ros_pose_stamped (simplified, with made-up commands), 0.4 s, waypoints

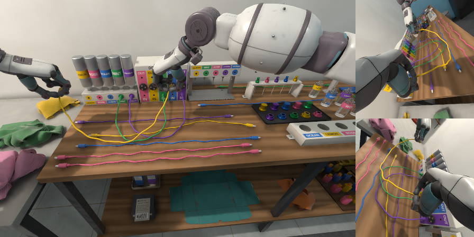R 812 -22 948, 19 -10 -98, 34 94 -3, 0, tips 24 48 134, 28 68 136, 9 55 89. L 810 377 949, 26 -10 -96, -29 94 -17, 0, tips 25 -50 134, 28 -67 136, 9 -56 78. Base. Head -5 38. Camera 262 -7 1248, 78 -6 -62, -8 -100 0
right_pose: {position: {x: 0.8120, y: -0.0222, z: 0.9478}, orientation: {x: 0.170, y: 0.979, z: -0.032, w: 0.105}}
right_gripper: {position: 0.0000}
right_thumb: {thumb_x: 0.0243, thumb_y: 0.0481, thumb_z: 0.1339}
right_index: {index_x: 0.0279, index_y: 0.0676, index_z: 0.1356}
right_middle: {middle_x: 0.0086, middle_y: 0.0545, middle_z: 0.0886}
left_pose: {position: {x: 0.8102, y: 0.3765, z: 0.9485}, orientation: {x: -0.157, y: 0.977, z: -0.069, w: 0.123}}
left_gripper: {position: 0.0000}
left_thumb: {thumb_x: 0.0250, thumb_y: -0.0502, thumb_z: 0.1338}
left_index: {index_x: 0.0278, index_y: -0.0675, index_z: 0.1357}
left_middle: {middle_x: 0.0085, middle_y: -0.0557, middle_z: 0.0782}
base: {forward: 0.0000, left: 0.0000, turn_left: 0.000}
head: {pan: -0.080, tilt: 0.666}

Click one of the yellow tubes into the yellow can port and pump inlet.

right_pose: {position: {x: 0.8614, y: 0.0352, z: 0.8899}, orientation: {x: 0.077, y: 0.989, z: 0.020, w: 0.123}}
right_thumb: {thumb_x: 0.0243, thumb_y: 0.0523, thumb_z: 0.1314}
right_index: {index_x: 0.0278, index_y: 0.0641, index_z: 0.1339}
right_middle: {middle_x: 0.0086, middle_y: 0.0545, middle_z: 0.0883}
left_pose: {position: {x: 0.8591, y: 0.3665, z: 0.8905}, orientation: {x: -0.072, y: 0.984, z: -0.104, w: 0.128}}
left_thumb: {thumb_x: 0.0287, thumb_y: -0.0755, thumb_z: 0.1164}
left_index: {index_x: 0.0326, index_y: -0.0430, index_z: 0.1182}
left_middle: {middle_x: 0.0085, middle_y: -0.0553, middle_z: 0.0784}
base: {forward: -0.0002, left: 0.0000, turn_left: 0.000}
head: {pan: -0.079, tilt: 0.666}
